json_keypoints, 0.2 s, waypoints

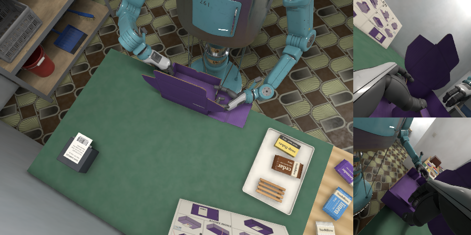R 385 -126 958, 0 0 -100, 1 100 0, 29, tips 15 25 124, 21 69 126, 4 69 125. L 396 115 932, -1 -100 2, -100 1 -1, 36, tips 20 -12 125, 17 -82 126, 6 -43 73. Base. Camera 790 201 1847, -25 -20 -95, -41 91 -8
{"right": {"points": [385.7, -125.5, 1078.1, 385.0, -150.7, 958.2, 385.6, -101.4, 958.0], "thumb": [15.2, 24.6, 124.3], "index": [20.7, 68.9, 125.6], "middle": [4.1, 68.9, 125.4]}, "left": {"points": [397.6, 235.0, 929.4, 368.2, 115.3, 931.5, 424.4, 114.7, 931.8], "thumb": [19.5, -11.6, 125.0], "index": [16.8, -82.3, 126.0], "middle": [6.4, -43.1, 72.6]}, "base": [0.0, 0.0, 0.000]}

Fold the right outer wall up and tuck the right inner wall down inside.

{"right": {"points": [386.3, -130.5, 1056.4, 385.7, -155.8, 936.5, 386.3, -106.3, 936.2], "thumb": [15.3, 24.2, 124.3], "index": [20.7, 69.1, 125.6], "middle": [4.2, 68.6, 125.5]}, "left": {"points": [397.3, 235.8, 925.4, 366.8, 116.0, 927.6, 426.3, 115.6, 927.1], "thumb": [15.0, -9.6, 124.7], "index": [14.9, -84.6, 125.6], "middle": [6.4, -43.2, 72.3]}, "base": [0.4, -0.4, 0.001]}
